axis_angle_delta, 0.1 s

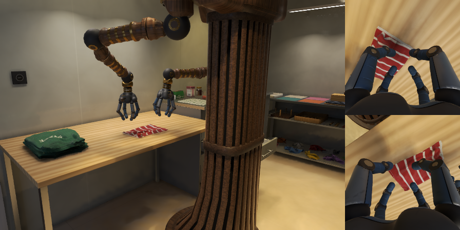R 504 -60 941, 6 15 -99, 95 29 10, 76, tips 0 -48 179, 47 0 179, 0 48 179, -48 0 179. L 645 139 923, 0 0 -100, 20 98 0, 57, tips 0 39 179, 39 0 179, 0 -38 179, -39 0 179. Base. Camera -742 1118 1319, 68 -70 -22, -71 -70 0

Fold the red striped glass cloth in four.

right position: -0.5 0.5 0.0; rotation: 0.09 -0.28 -0.96 3.7; gripper: 7.7; thumb: 0.0 0.0 0.0; index: 0.0 0.0 0.0; middle: 0.0 0.0 0.0; ring: 0.0 0.0 0.0
left position: 1.2 -0.2 0.0; rotation: 0.00 0.01 -1.00 7.0; gripper: 5.8; thumb: 0.0 0.0 0.0; index: -0.1 0.0 0.0; middle: 0.0 0.0 0.0; ring: 0.1 0.0 0.0
base: 0.0 0.0 0.0
